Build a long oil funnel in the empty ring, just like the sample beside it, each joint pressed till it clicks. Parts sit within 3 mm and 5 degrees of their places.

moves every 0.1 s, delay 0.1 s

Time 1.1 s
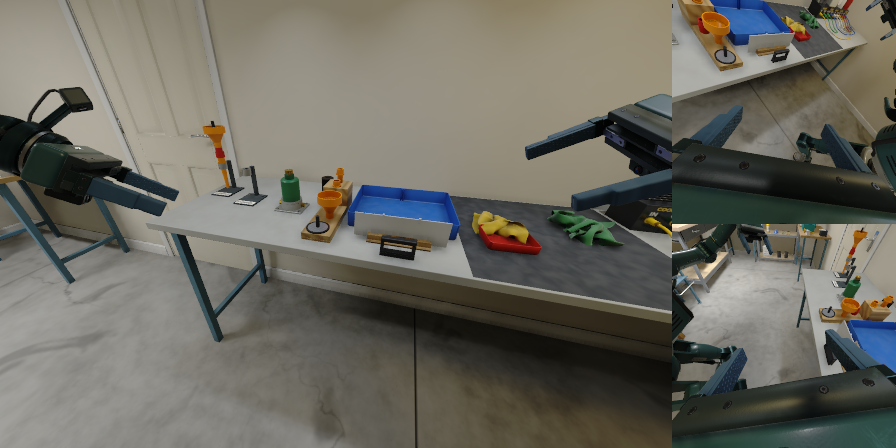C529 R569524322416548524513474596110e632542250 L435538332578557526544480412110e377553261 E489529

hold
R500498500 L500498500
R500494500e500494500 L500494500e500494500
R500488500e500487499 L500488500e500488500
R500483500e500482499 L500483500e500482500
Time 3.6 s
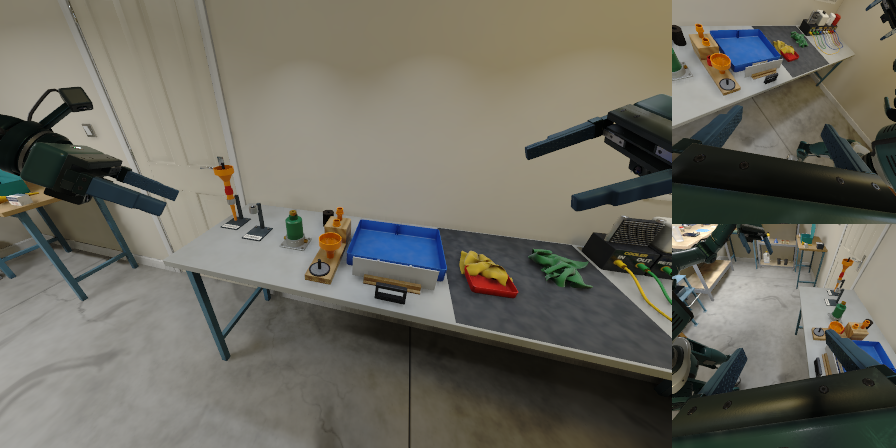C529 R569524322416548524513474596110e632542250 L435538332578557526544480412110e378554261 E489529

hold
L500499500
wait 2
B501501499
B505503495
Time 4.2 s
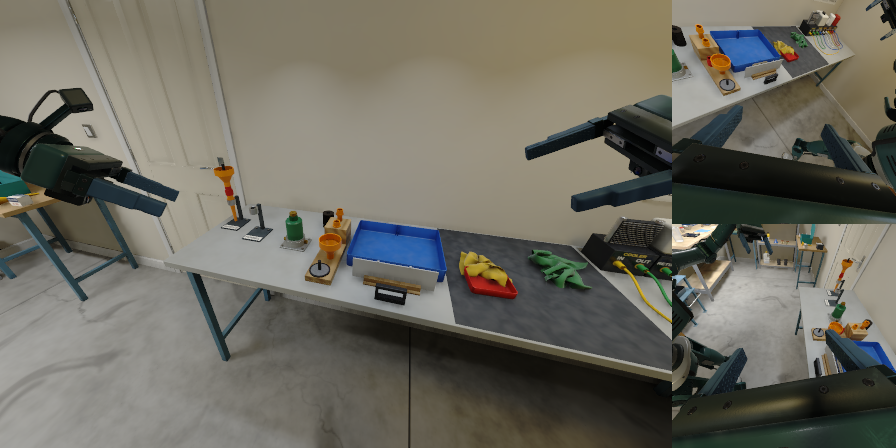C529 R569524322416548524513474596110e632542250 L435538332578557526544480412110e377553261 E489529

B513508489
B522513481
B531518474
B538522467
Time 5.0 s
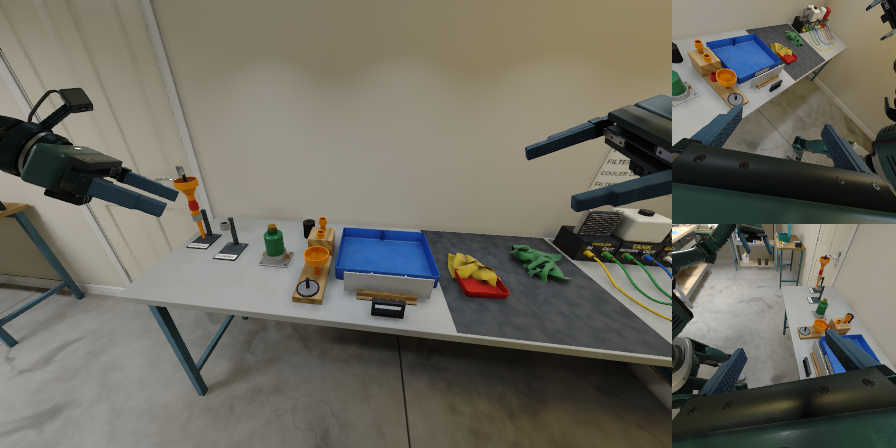C529 R569524322416548524513474596110e633542250 L435538332578557526544480412110e378553261 E489529

B560533448
B561533447
B560532449
B558532451
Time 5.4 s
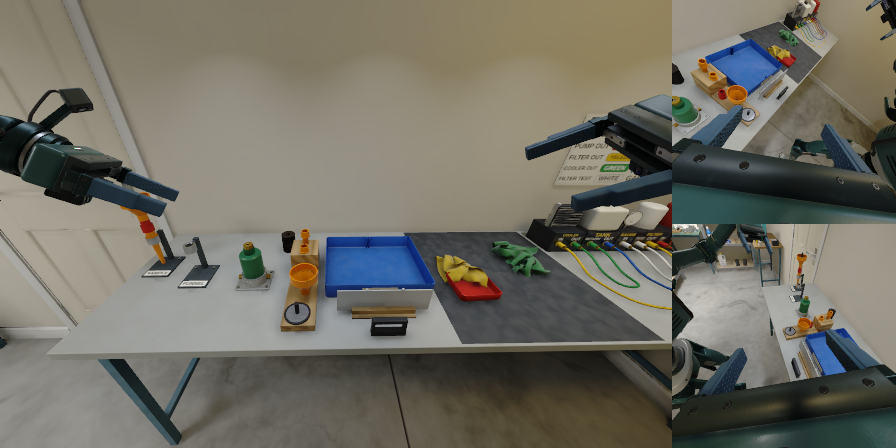C529 R569524322416548524513474596110e633542250 L435538332578557526544480412110e378553261 E489529

B555530453
B550528457
B545525461
B538522467
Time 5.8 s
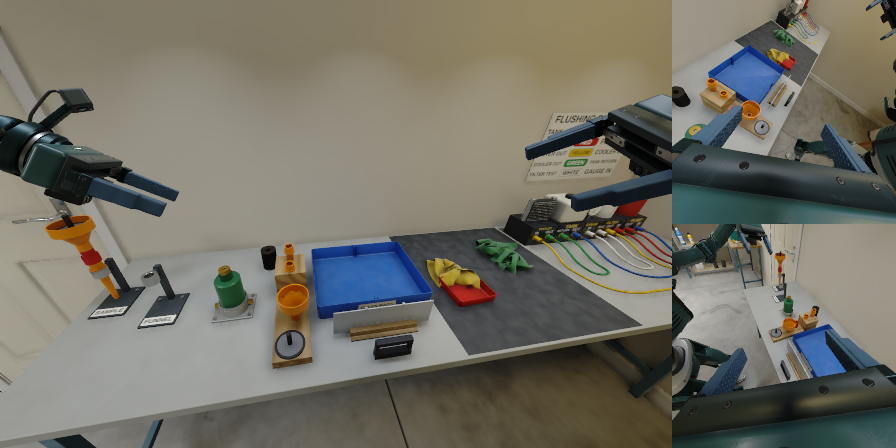C529 R569524322416548524513474596110e633542250 L435538332578557526544480412110e378553261 E489529

B531518473
B523513480
B515508487
B506504494
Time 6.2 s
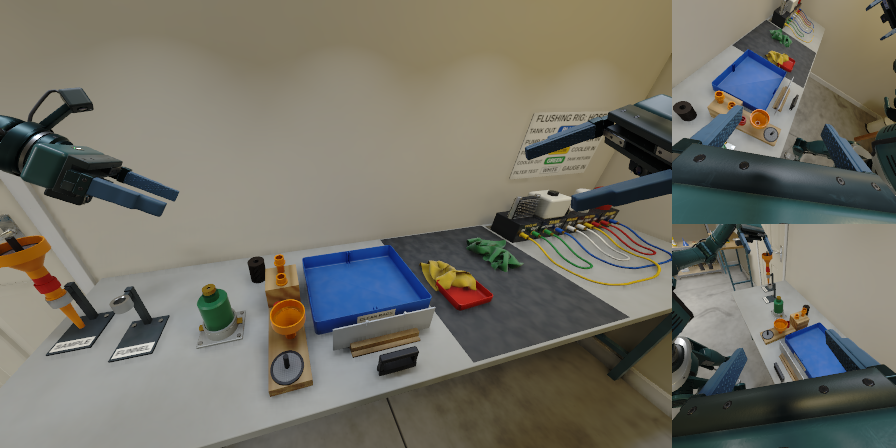C529 R569524322416548524513475596110e633542250 L435538332578557526544480412110e378553261 E489529

hold
hold
hold
hold
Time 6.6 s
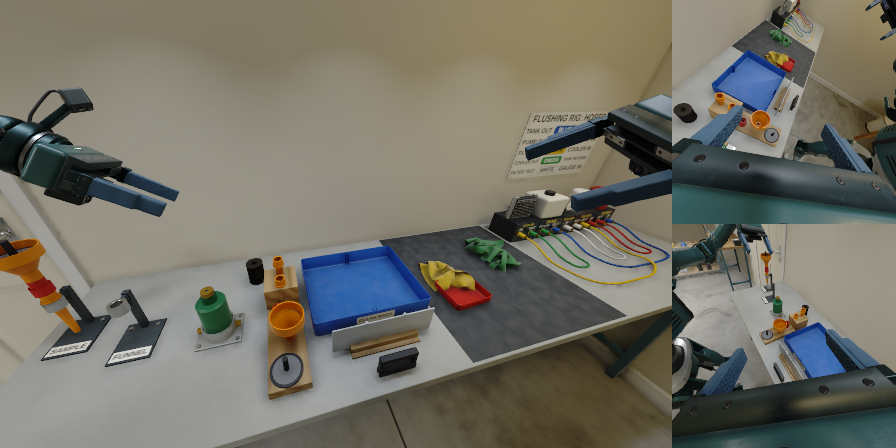C529 R569524322416548524513474596110e632542250 L435538332578557526544480412110e377553261 E489529

hold
hold
E501500
E517501
E545504
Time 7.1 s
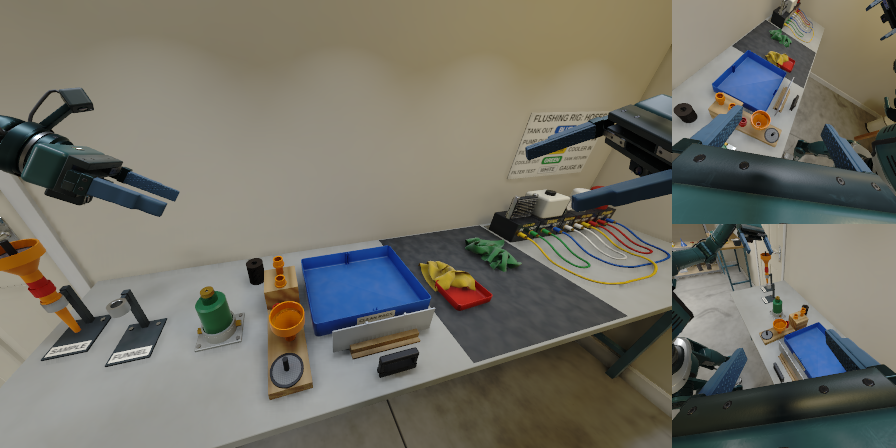C529 R570524321416548526515474596110e633542248 L437538333578557525542480412110e378553263 E490529

E579506
E604508
E613509
E600508
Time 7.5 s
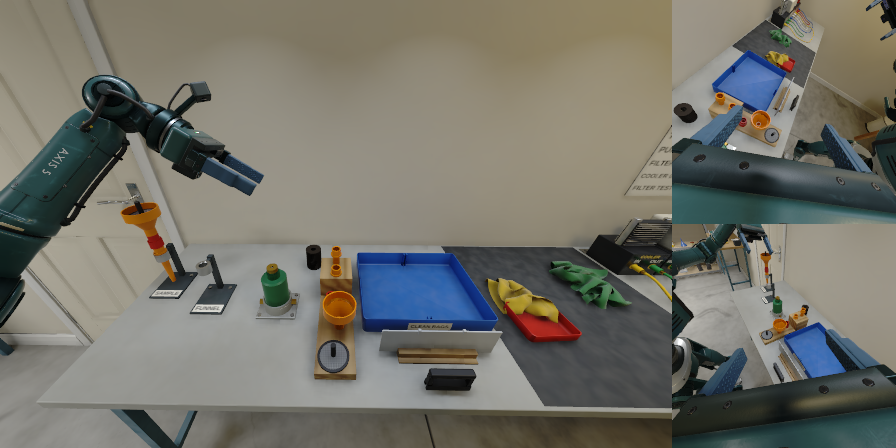C531 R601523288432548555549474583110e632541197 L481537349582557494506480402110e401553306 E512531

E569506
hold
hold
hold
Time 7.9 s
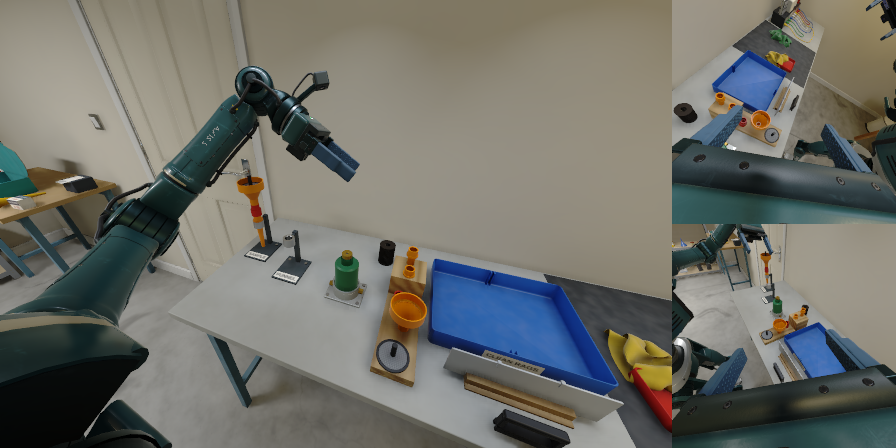C532 R613523263446548570567474569110e622540167 L511537350578557475483480403110e422552327 E526532

hold
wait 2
L504505502500499500460
L509511505501497500460
L516521510501493501460
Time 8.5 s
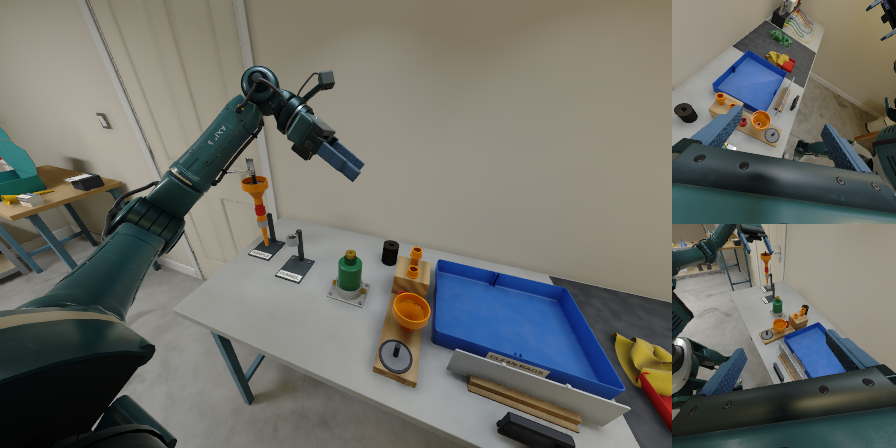C532 R613523263447548570568474569110e621540167 L513538351578557475484480403102e423553327 E526532

L522529514502489502460
L528535517502485502463
L530537519503483502500
L529537519503482502500
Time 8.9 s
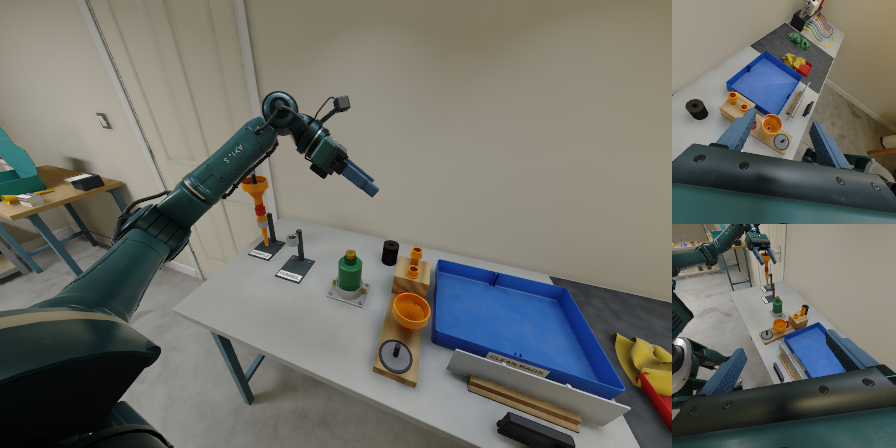C532 R613523263447548570568474569110e621540167 L523551357580560491502482402066e425558327 E526532

L527535518503482502500
L526533518503481502500
L526532517504481502500
L526531517504481502500
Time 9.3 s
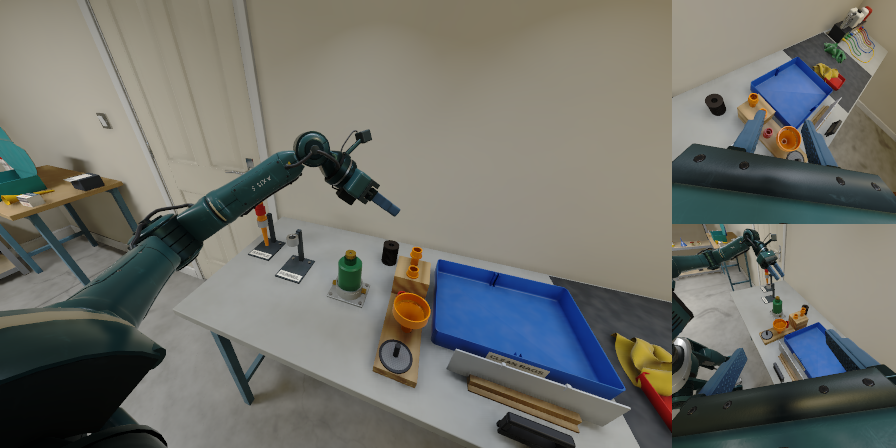C532 R613523263447548570568474569110e621540167 L534566365577562515529487405052e430562328 E526532

L525531517503481502500
L526530517503481502500
L527530517503482502500
L527528516503483502500
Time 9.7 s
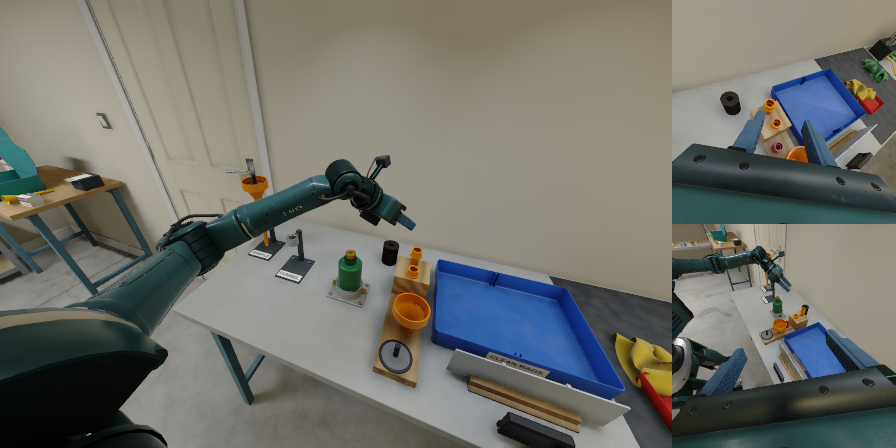C532 R613523263447548570568474569110e621540167 L546579372568563537553493416052e442566329 E526532

L525526515503484502500
L520529515503485502500
L516534515503486502500
L512533514502488501500
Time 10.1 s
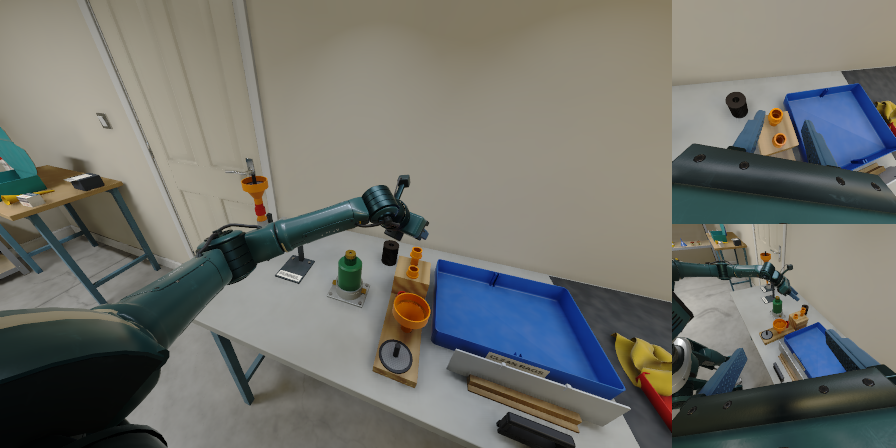C532 R613523263447548570568474569110e621540167 L556592378556563554571498429052e455571328 E526532

L510528512501490501500
L507519508501493501500
L504512504
L501506502
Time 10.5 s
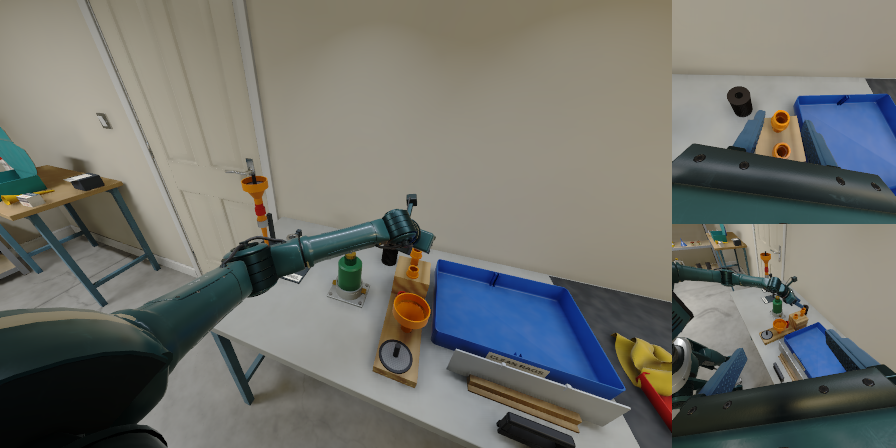C532 R613523263447548570568474569110e621540167 L560602382548563561579500439052e462574326 E526532

hold
hold
hold
L500499500500499500500
hold
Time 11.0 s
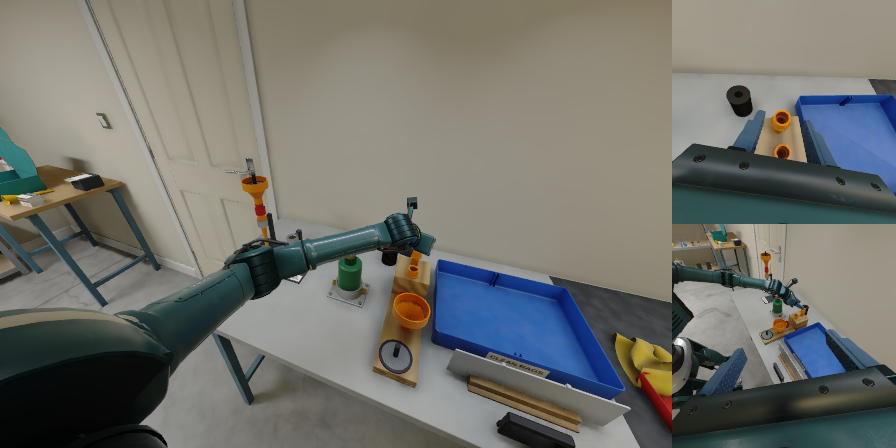C532 R613523263447548570568474569110e621540167 L560603383547563561579500439052e463575326 E526532

hold
hold
L503506503
L505512506
L507520509
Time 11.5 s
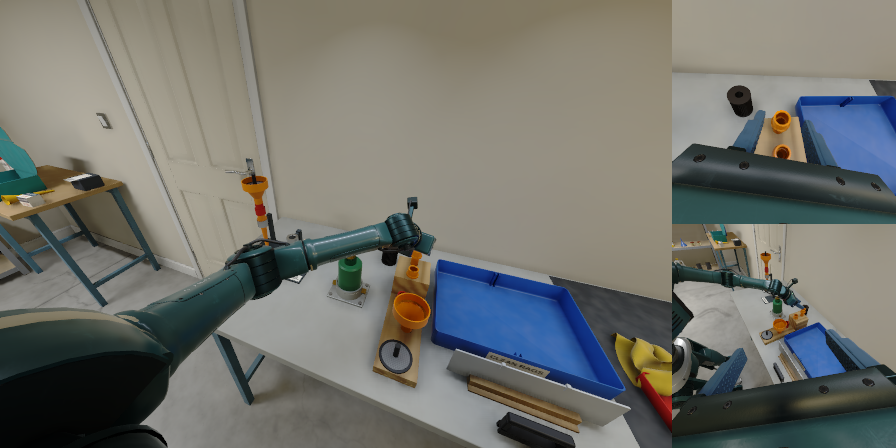C532 R613523263447548570568474569110e621540167 L561605384547563562580500440052e464575325 E526532

L509523511
L507520509
L504513506
L501506502
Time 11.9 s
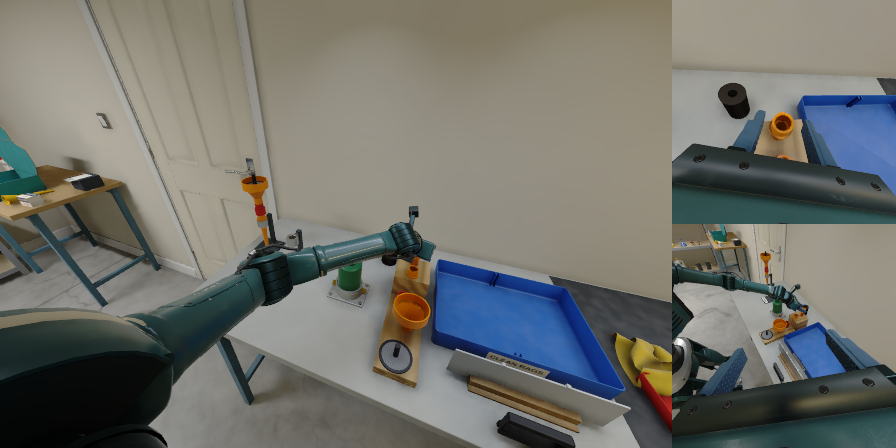C532 R613523263447548570568474569110e621540167 L564613387547563562580500440052e469577323 E526532

L500502500
hold
hold
L500500500500500500460
L500500500500500500460
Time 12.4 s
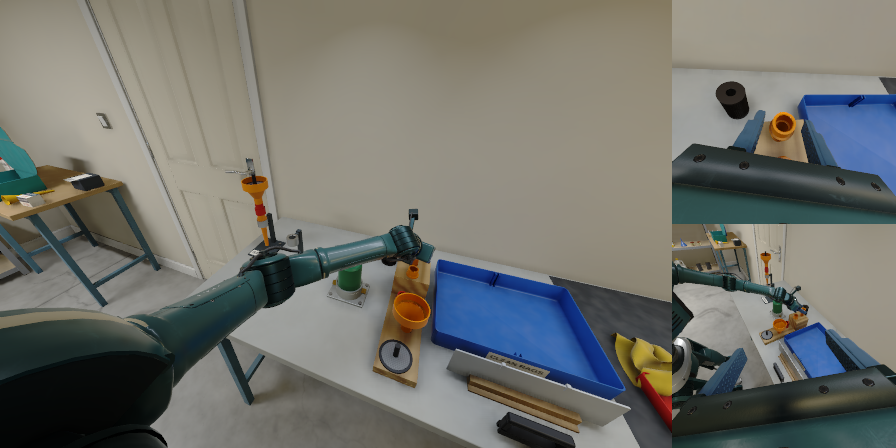C532 R613523263447548570568474569110e621540167 L564614388547563562580500440052e469577323 E526532

L500500500500500500460
L500500500500500500460
hold
hold
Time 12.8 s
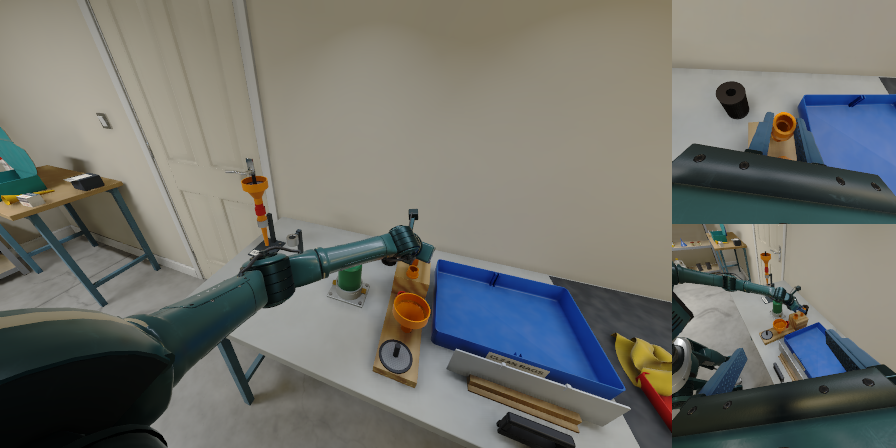C532 R613523263447548570568474569110e621540167 L564614388547563562580500440028e469577323 E526532

L500496500
L500490500
L500479501
L500468500
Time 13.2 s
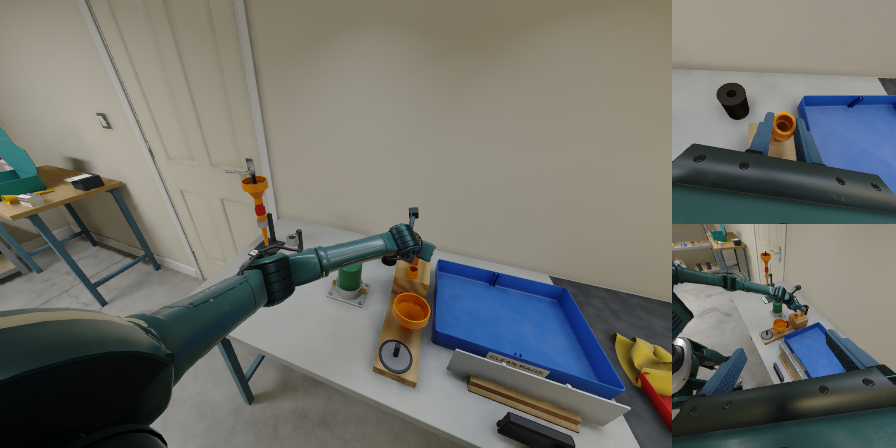C532 R613523263447548570568474569110e621540167 L564611388547563562580500439028e469575324 E526532

L500460500
L500457500
L499455501500498500500
L495454501500496500500
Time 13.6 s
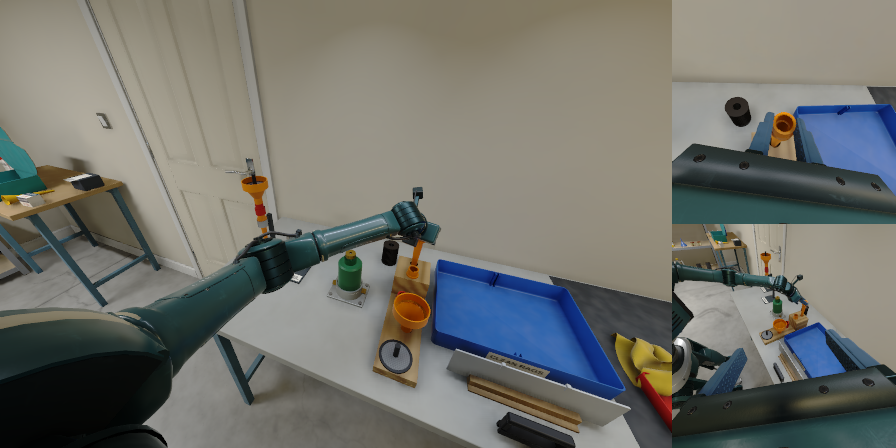C532 R613523263447548570568474569110e621540167 L564594388547563562580500440028e469568327 E526532

L486456503500495500500
L471461507500494500500
L458468511500493500500
L451475512500493500500
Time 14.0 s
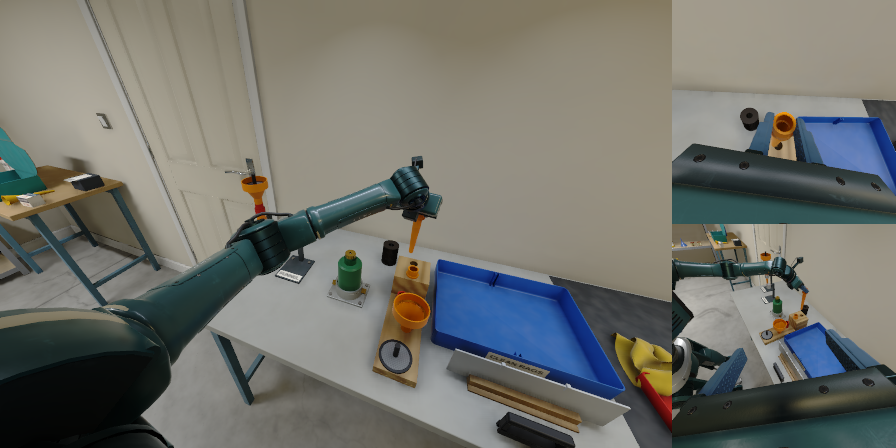C532 R613523263447548570568474569110e621540167 L555576390542563566584500446028e462561330 E526532

L449482513500493500500
L448486513500492500500
L446490513500491500500
L445493513500491500500
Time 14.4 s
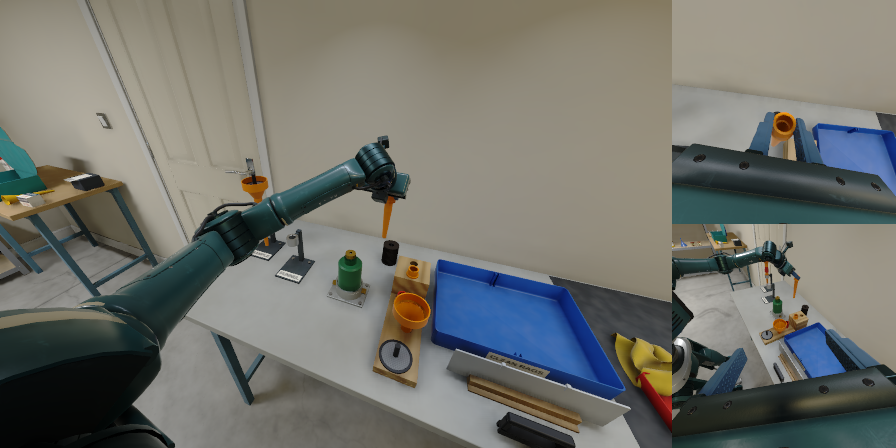C532 R613523263447548570568474569110e621540167 L533568395534563570590500456028e446560331 E526532

L445496513500492500500e462497496
L445498513500492500500e462496494
L445500513499492500500
L445502513499492500500
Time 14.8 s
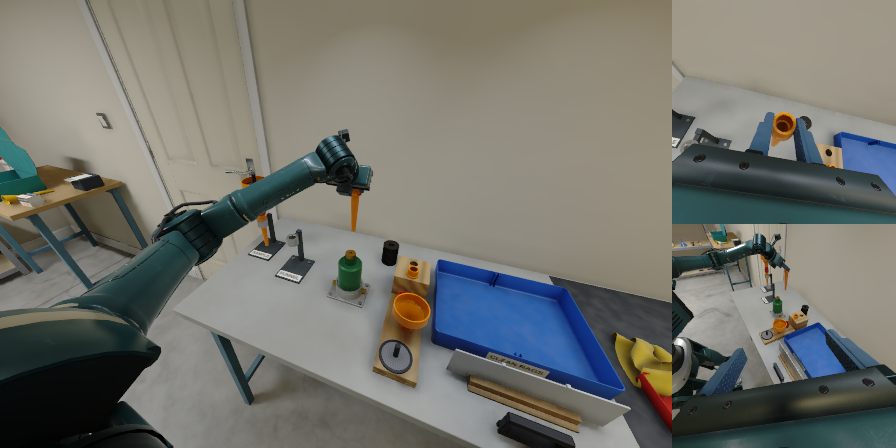C532 R613523263447548570568474569110e621540167 L509567401525563574595500468028e430559329 E526532

L446504513500492501500
L445505513500492501500
L446506513500493500500
L449508512500494500500
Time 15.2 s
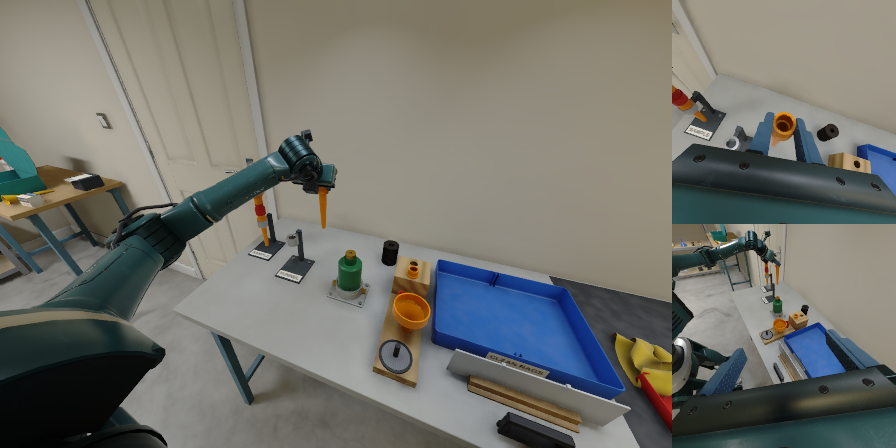C532 R613523263447548570568474569110e621540167 L485568407516563576598500479028e417559323 E526532

L454508510500494500500
L462508509500495500500
L472506507
L482504504500499500500
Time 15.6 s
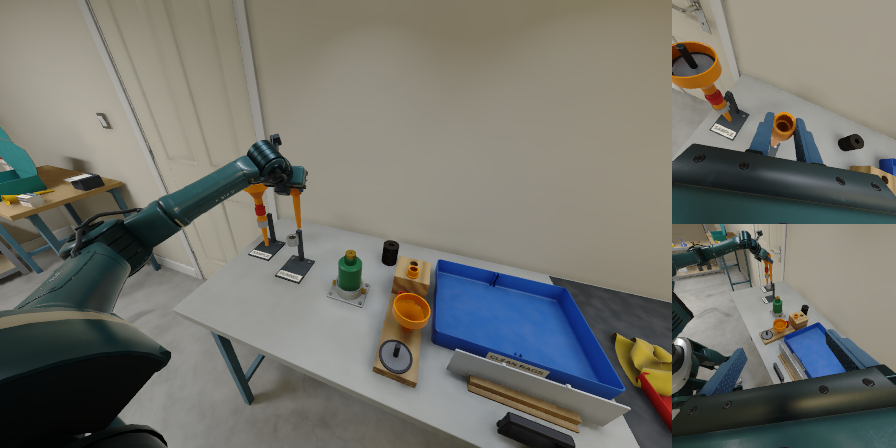C532 R613523263447548570568474569110e621540167 L467572411511563577599500486028e408558319 E526532

L490502502
hold
hold
hold
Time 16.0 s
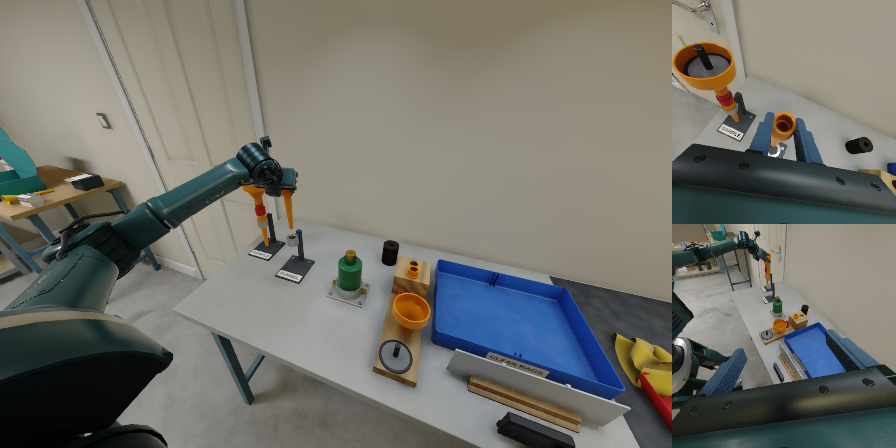C532 R613523263447548570568474569110e621540167 L463572412510563577599500487028e407558318 E526532

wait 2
L500506497
L501513495
L501524495
L501534496
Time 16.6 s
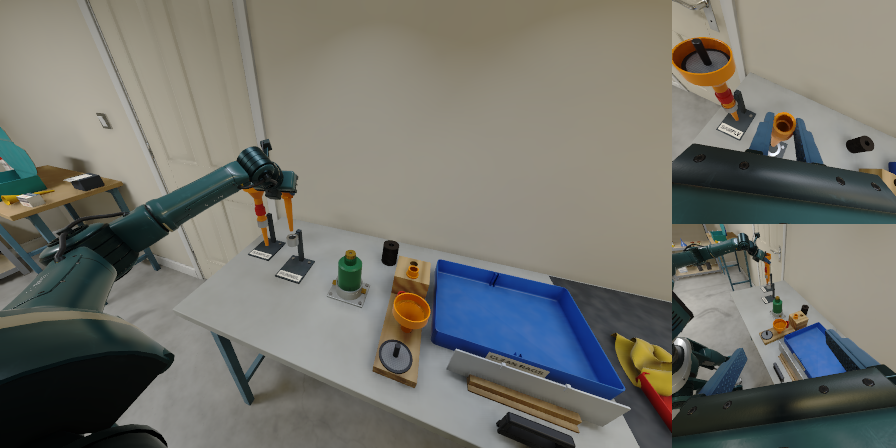C532 R613523263447548570568474569110e621540167 L464576410510563577599500487028e405559316 E526532

L500540498
L500541499
L500540500
L500539500e501509498
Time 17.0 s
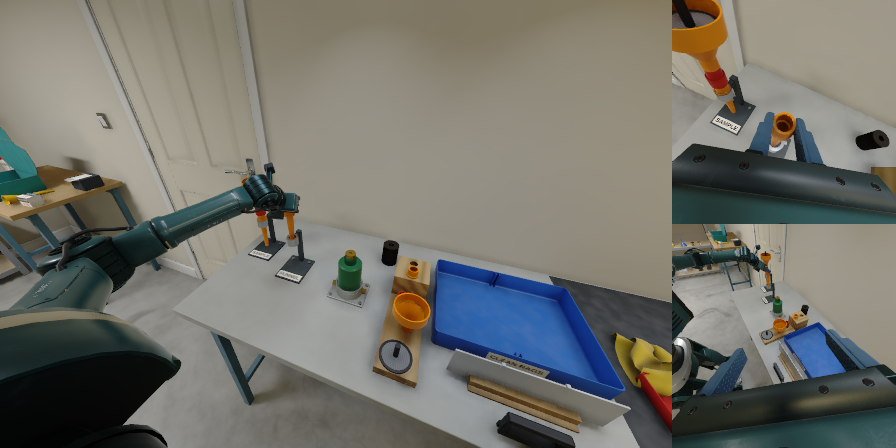C532 R613523263447548570568474569110e621540167 L464593410510563577599500487028e405565314 E526532

L500532500e501508498
L500524500e502507499
L501519500e502506499
L500516500e502505500
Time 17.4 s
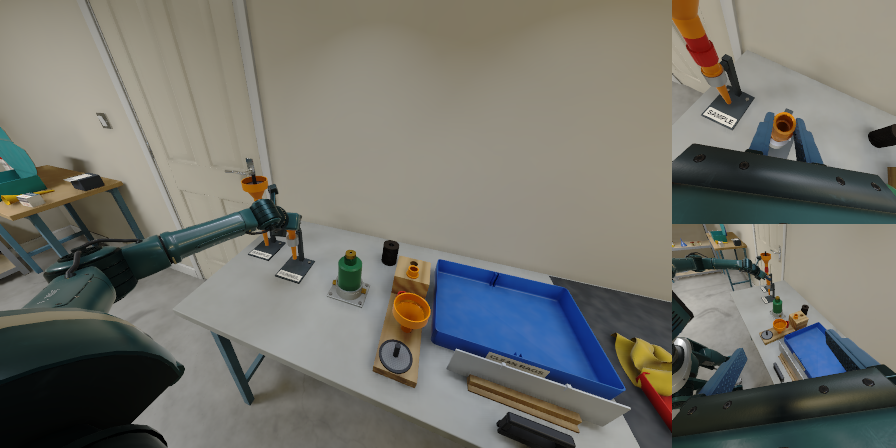C532 R613523263447548570568474569110e621540167 L464606410510563577599500487028e405567314 E526532

L500513500
L500510500
L500505500
hold
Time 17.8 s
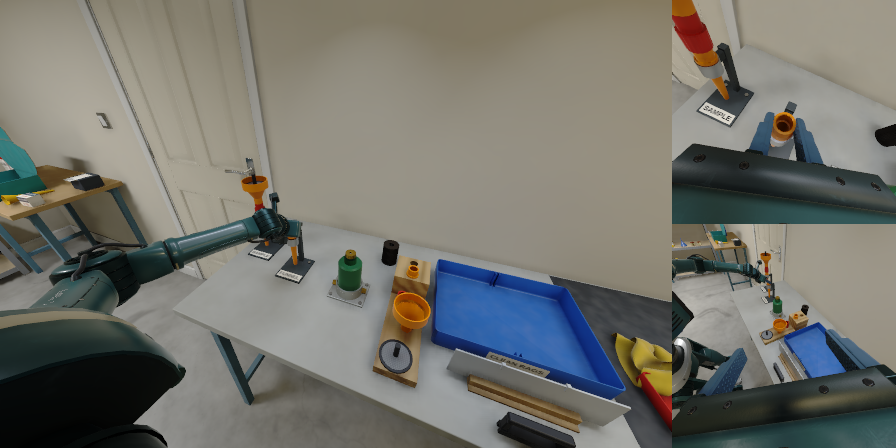C532 R613523263447548570568474569110e621540167 L464611410510563577599500487028e406569313 E526532

L500501500
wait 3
L500501500500500501512
hold
L500500500500500500500
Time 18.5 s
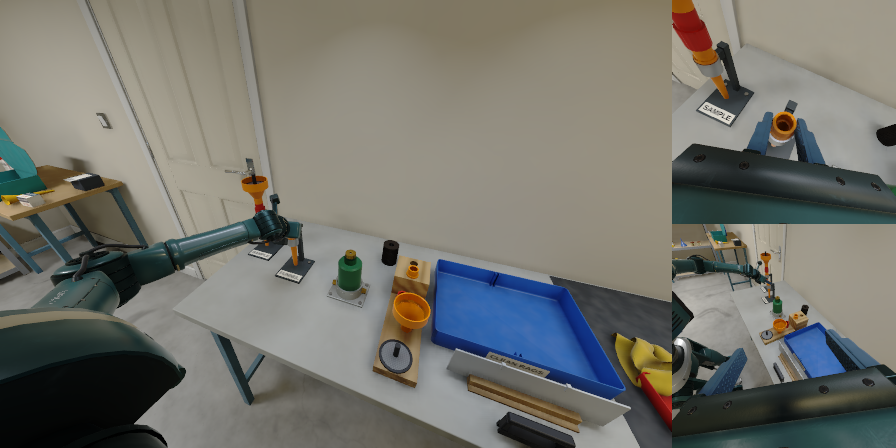C532 R613523263447548570568474569110e621540167 L464611409510563577599500487040e406569314 E526532

hold
hold
hold
L500494500
L500486500
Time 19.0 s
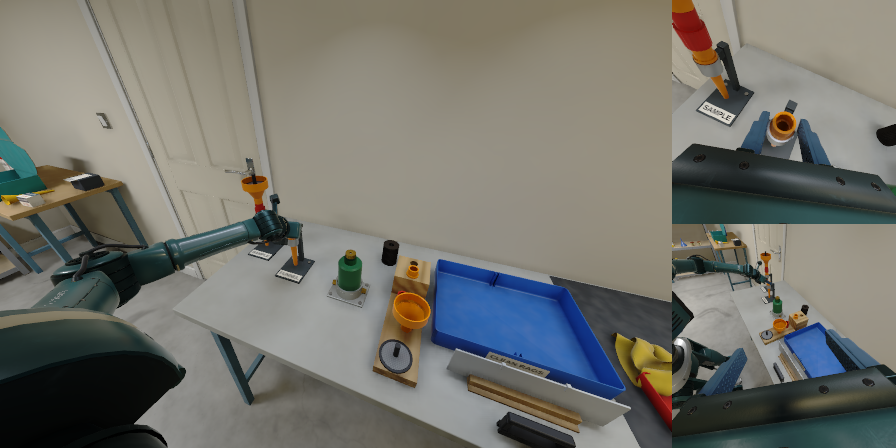C532 R613523263447548570568474569110e621540167 L464610409510563577599500487040e406569313 E526532

L503477499499500500500
L508472496498500500500
L520472488496500500500
L532475481494500501500
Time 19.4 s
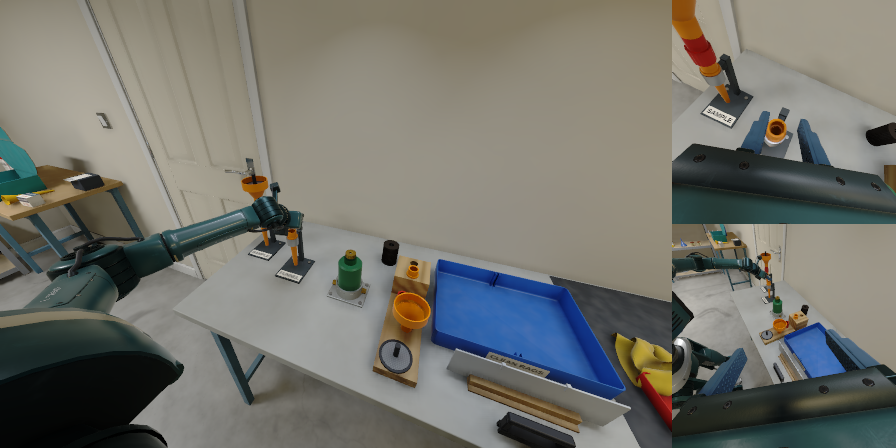C532 R613523263447548570568474569110e621540167 L468600407510566575599500487040e407566315 E526532

L541481476493500501500
L545488474493500501500
L546493473492499501500e531500517
L546496473491499501500
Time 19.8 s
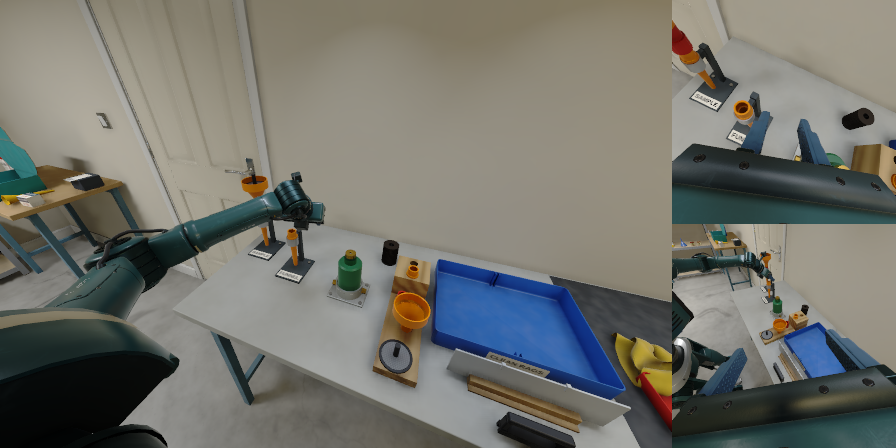C532 R613523263447548570568474569110e621540167 L486594396509573567599500487040e417566322 E526532

L547498472491500501500
L548501472491501501500
L547503473490500501500
L547506473490500501500
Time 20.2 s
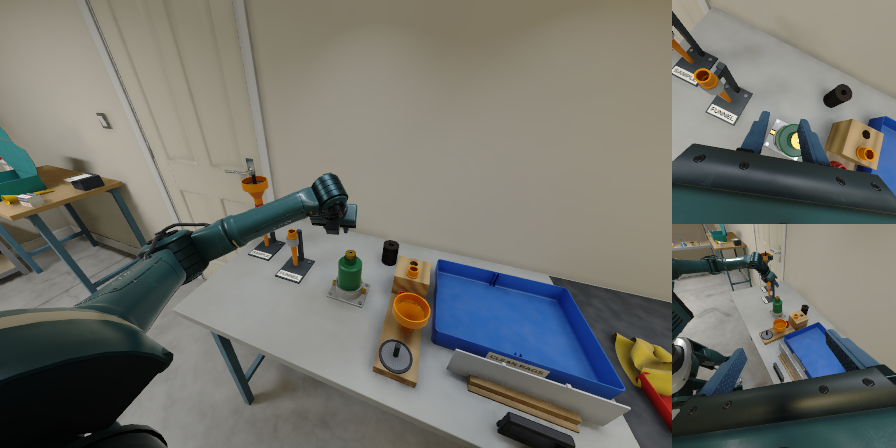C532 R613523263447548570568474569110e621540167 L507593384508582557599500487040e434567327 E526532

L547509473490500501500
L546511473491500501500
L545515473491500501500
L545518474491500501500
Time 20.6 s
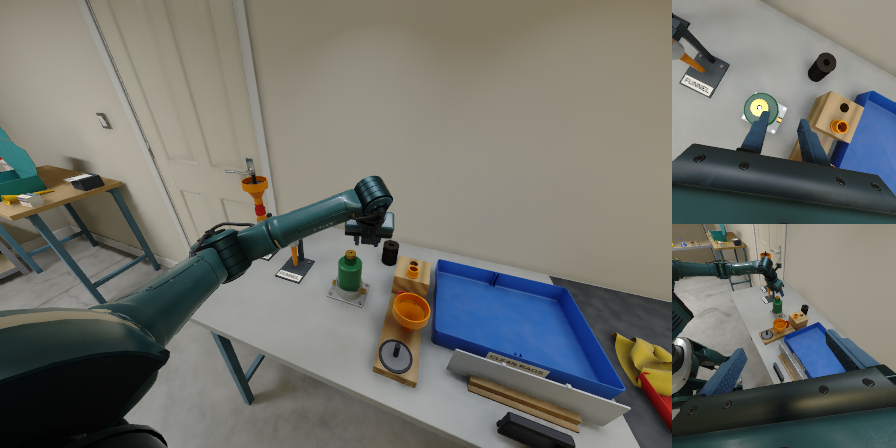C532 R613523263447548570568474569110e621540167 L526598372506589544599500487040e453569329 E526532

L543523476492500501500
L540528478492500501500
L535534482493500501500
L528537487494500501500
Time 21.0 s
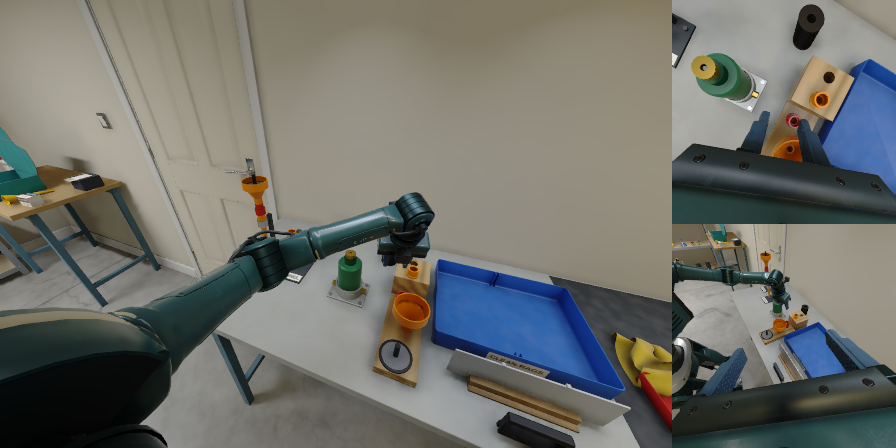C532 R613523263447548570568474569110e621540167 L544610363504594533599500488040e470572325 E526532

L518536492495501500500
L510531496496501500500
L504522499498500500500
L502513500
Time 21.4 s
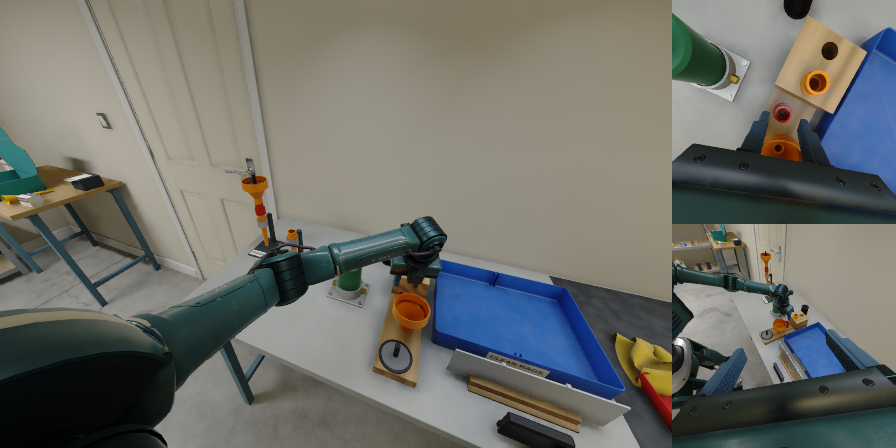C532 R613523263447548570568474569110e621540167 L549623360503596528599501487040e476575322 E526532

L500506500
hold
hold
hold
hold
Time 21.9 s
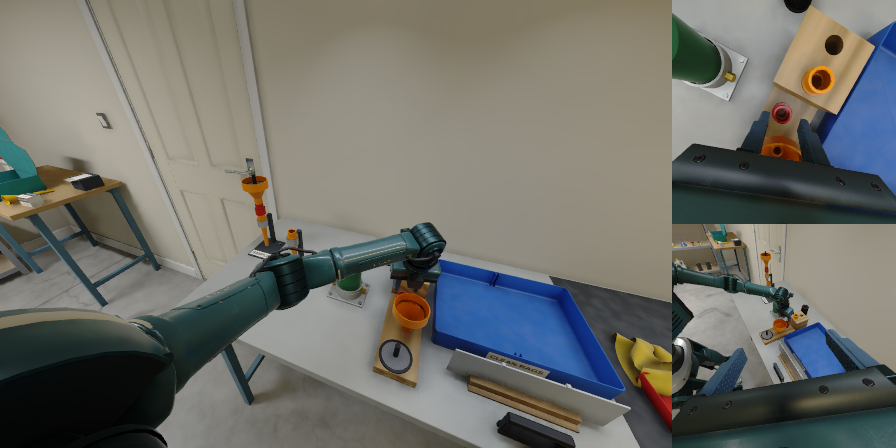C532 R613523263447548570568474569110e621540167 L549625360503596528599500487040e476576321 E526532

L500506502
L500513503
L500521504499500500500
L500525505
L500522503
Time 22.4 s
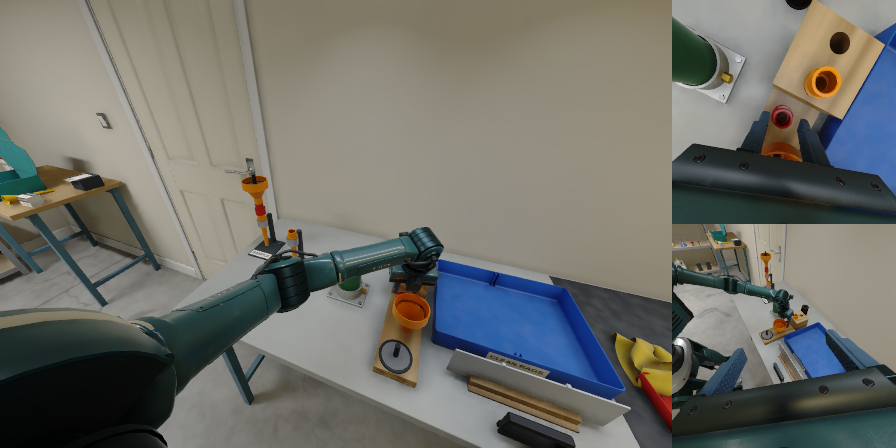C532 R613523263447548570568474569110e621540167 L549631362503596527599500487040e477578320 E526532

L500513502
L500506501
hold
hold
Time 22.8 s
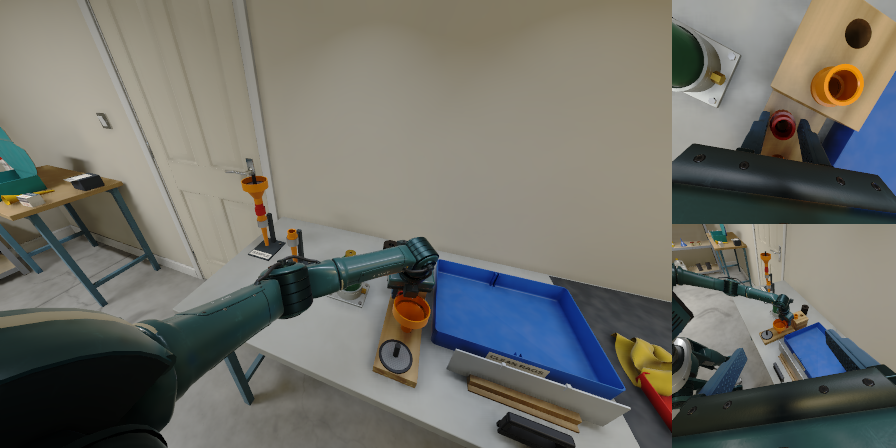C532 R613523263447548570568474569110e621540167 L549637363503596527599500487040e478579319 E526532

hold
L500500500500500500460
hold
hold
hold
